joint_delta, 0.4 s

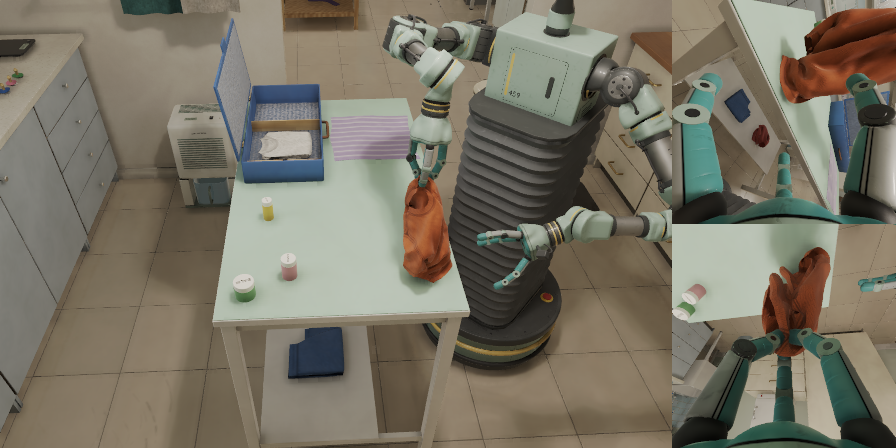R joints 109 9 -95 67 -113 100 113, 623 0 1120, 25 9 -96, -8 99 7, 2, tips 0 -6 148, 8 7 148, -8 5 148. L joints 21 53 -45 119 -148 28 14, 507 149 886, 67 -64 -37, 36 -16 92, 142, tips 0 81 147, 70 -40 147, -70 -40 147. Torso joints 375. Base. Camera 1492 515 1855, -56 -50 -66, -67 75 -1

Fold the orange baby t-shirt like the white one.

R522487500465513521469527t500525484i472481477m530483476 Lt500500499i500500500m499499500 B500500500
